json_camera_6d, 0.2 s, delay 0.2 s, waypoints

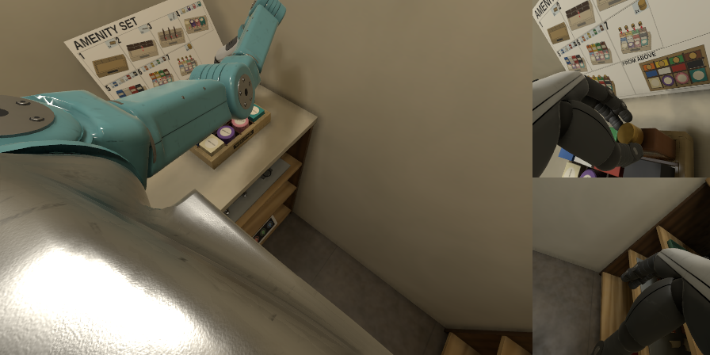R 305 562 518, 0 53 85, 93 -31 19, 96, tips 15 -12 123, 21 106 124, 4 106 125. L -103 -298 711, -1 53 85, 100 1 0, 28, tips 15 -25 124, 24 -69 125, 7 -69 125. Base. Head 40 58. Camera 1421, 0 -53 -85
{"right": {"position": [0.305, 0.562, 0.518], "rotation": [-0.362, -0.791, 0.494, 0.932, -0.306, 0.193], "gripper": 0.096, "thumb": [0.015, -0.012, 0.123], "index": [0.021, 0.106, 0.124], "middle": [0.004, 0.106, 0.125]}, "left": {"position": [-0.103, -0.298, 0.711], "rotation": [0.010, -0.850, 0.526, 1.000, 0.012, 0.000], "gripper": 0.028, "thumb": [0.015, -0.025, 0.124], "index": [0.024, -0.069, 0.125], "middle": [0.007, -0.069, 0.125]}, "base": [0.000, 0.000, 0.000], "head": [0.702, 1.016]}

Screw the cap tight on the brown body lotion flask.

{"right": {"position": [0.305, 0.562, 0.518], "rotation": [-0.369, -0.786, 0.495, 0.929, -0.314, 0.195], "gripper": 0.096, "thumb": [0.015, -0.012, 0.123], "index": [0.021, 0.106, 0.124], "middle": [0.004, 0.106, 0.125]}, "left": {"position": [-0.102, -0.298, 0.711], "rotation": [0.084, -0.847, 0.525, 0.996, 0.074, -0.039], "gripper": 0.018, "thumb": [0.015, -0.030, 0.124], "index": [0.024, -0.063, 0.125], "middle": [0.007, -0.063, 0.125]}, "base": [0.000, 0.000, 0.000], "head": [0.699, 1.015]}
